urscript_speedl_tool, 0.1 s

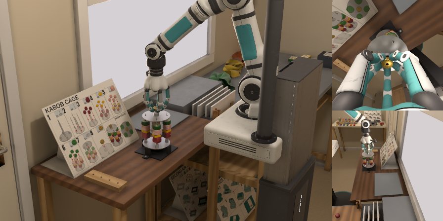R -41 854 1954, 0 100 0, 83 0 -56, 22, tips 0 -20 146, 19 -6 147, 11 15 147, -12 15 147, -19 -6 147. Base. Camera 1918, 0 41 91, 100 0 0

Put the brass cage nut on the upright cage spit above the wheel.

speedl(in_tool([-0.003, 0.009, 0.010, 0.00, 0.00, 0.00]), a=5)
rq_move(242)
set_thumb([0.000, 0.000, 0.000])
set_index([0.000, 0.000, 0.000])
set_middle([0.000, 0.000, 0.000])
set_ring([0.000, 0.000, 0.000])
set_little([0.000, 0.000, 0.000])
set_base([0.000, 0.000, 0.00])
